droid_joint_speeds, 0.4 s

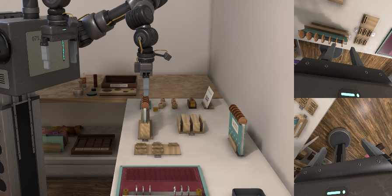R joints 135 28 -90 131 -77 44 -162, 352 -160 343, 0 0 -100, 0 -100 0, 110. L joints 120 20 -115 110 -67 21 -150, 489 151 191, 0 0 -100, 53 -85 0, 46. Torso joints 690. Camera 1223 -1036 570, -50 82 -28, 85 52 0

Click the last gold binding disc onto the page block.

[0.00, 0.00, 0.00, 0.00, 0.00, 0.01, 0.00, 0.00, 0.20, 0.00, 0.02, -0.04, -0.04, 0.22, -0.05, 0.46, -0.002]
